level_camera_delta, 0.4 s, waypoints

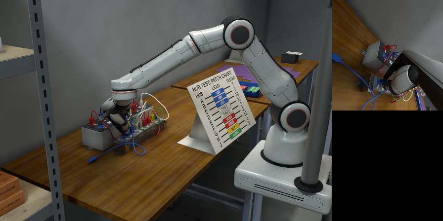R -173 596 1349, 26 90 35, -65 -11 75, 0, tips 16 47 177, 25 71 175, 9 64 89, -14 61 80, -31 60 72. Base. Camera 1560, 0 36 93, 100 -1 0

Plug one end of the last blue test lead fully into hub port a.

R501503503508500496500t507516496i502488495m500500501r500500500l501499501 B500500500
